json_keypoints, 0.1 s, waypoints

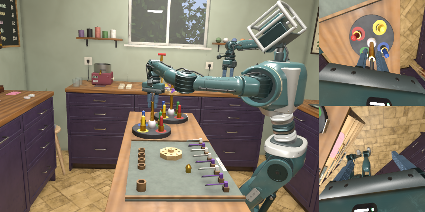R 383 -291 1140, 0 0 -100, 0 -100 0, 110. L 553 290 1031, 0 1 -100, 98 18 0, 25. Base. Camera -249 1377 1368, 56 -80 -24, -81 -58 4
{"right": {"points": [382.7, -290.7, 1259.6, 382.9, -225.8, 1139.6, 382.8, -355.8, 1139.7]}, "left": {"points": [553.1, 288.7, 1150.5, 575.3, 294.5, 1030.6, 530.8, 286.4, 1030.5]}, "base": [0.0, 0.0, 0.000]}

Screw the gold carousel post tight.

{"right": {"points": [382.7, -290.8, 1259.4, 382.8, -225.8, 1139.4, 382.7, -355.8, 1139.4]}, "left": {"points": [553.8, 288.8, 1150.3, 572.5, 301.9, 1030.4, 533.5, 279.0, 1030.3]}, "base": [-0.1, 0.4, 0.001]}
